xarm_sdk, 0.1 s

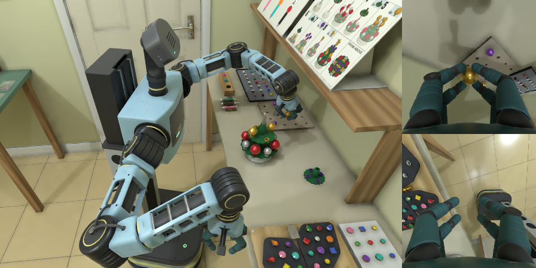R 337 -421 937, 0 0 -100, -100 1 0, 32, tips 19 -24 131, 19 24 131, -19 23 131, -19 -24 131. L 552 213 913, 24 37 -90, -83 55 0, 8, tips 19 12 128, 19 -12 130, -19 -12 129, -19 14 130. Base. Camera 340 -765 1601, -13 74 -65, 99 17 0
right.set_servo_cartesian([337.0, -421.0, 937.4, 179.8, -0.2, -90.9])
right.set_gripper_position(243)
right.move_thumb(18.6, -24.0, 130.9)
right.move_index(18.6, 24.1, 130.9)
right.move_middle(-18.6, 23.5, 130.8)
right.move_ring(-18.6, -23.6, 130.9)
left.set_servo_cartesian([551.7, 213.2, 913.0, 179.9, 26.0, -123.7])
left.set_gripper_position(58)
left.move_thumb(19.4, 11.7, 128.5)
left.move_index(18.6, -12.1, 129.8)
left.move_middle(-18.6, -11.6, 128.7)
left.move_ring(-18.6, 13.5, 130.2)
base.move(0.0, 0.0, 0.0)

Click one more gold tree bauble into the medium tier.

right.set_servo_cartesian([336.9, -421.4, 937.1, 179.8, -0.2, -90.9])
right.set_gripper_position(239)
right.move_thumb(18.2, -23.3, 131.0)
right.move_index(18.6, 24.0, 130.9)
right.move_middle(-18.6, 23.4, 130.8)
right.move_ring(-18.6, -23.2, 130.9)
left.set_servo_cartesian([543.7, 138.9, 943.1, 179.9, 18.6, -117.7])
left.set_gripper_position(0)
left.move_thumb(18.7, 6.8, 127.1)
left.move_index(18.6, 0.8, 123.5)
left.move_middle(-18.6, -1.0, 124.3)
left.move_ring(-18.6, -1.7, 123.6)
base.move(0.0, 0.1, 0.0)
